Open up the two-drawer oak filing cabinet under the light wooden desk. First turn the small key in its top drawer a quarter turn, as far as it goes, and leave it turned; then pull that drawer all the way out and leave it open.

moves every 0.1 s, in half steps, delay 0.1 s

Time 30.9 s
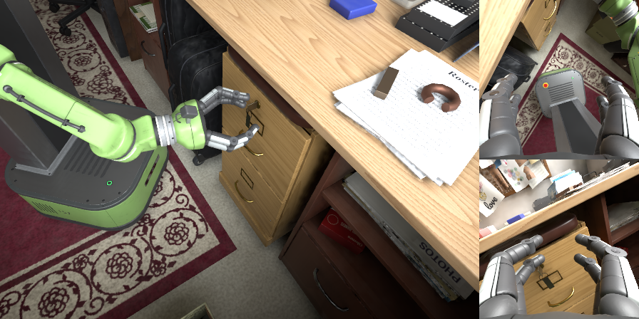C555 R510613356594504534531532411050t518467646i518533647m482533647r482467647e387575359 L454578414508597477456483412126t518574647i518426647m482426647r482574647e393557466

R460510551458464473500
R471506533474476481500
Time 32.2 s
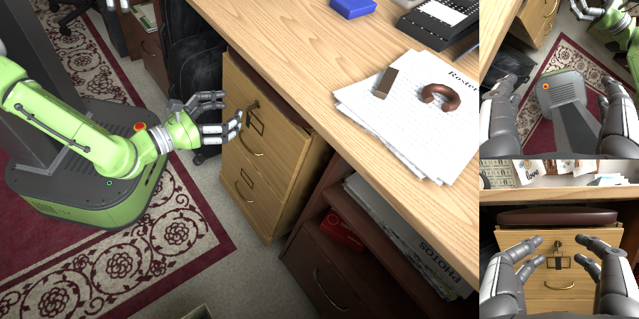C555 R502623367584500555555500416050t518467646i518533647m482533647r482467647e390581358 L454586414508597477456483412126t518574647i518426647m482426647r482574647e393563466

R499528499e494538503 L497530500e501530499
R497516500e491526503 Le501516499
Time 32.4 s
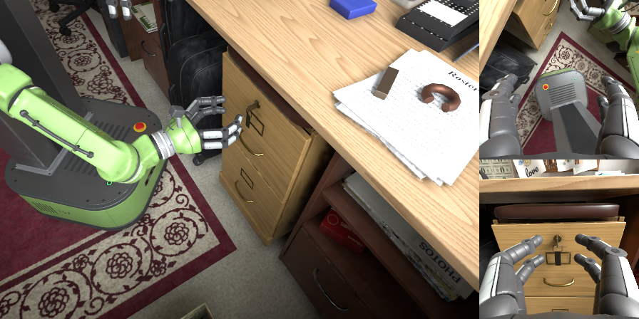C555 R502627367584500555555500416050t518467646i518533647m482533647r482467647e390585358 L454590414508597477456483412126t518574647i518426647m482426647r482574647e393567466

hold
hold
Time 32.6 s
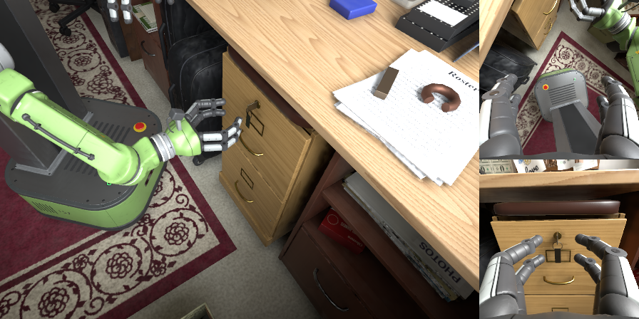C555 R502627366584500555555500416050t518467646i518533647m482533647r482467647e389588358 L454590414508597477456483412126t518574647i518426647m482426647r482574647e393569466

hold
hold
R505500506t500503500i500497500m500497500r500503500
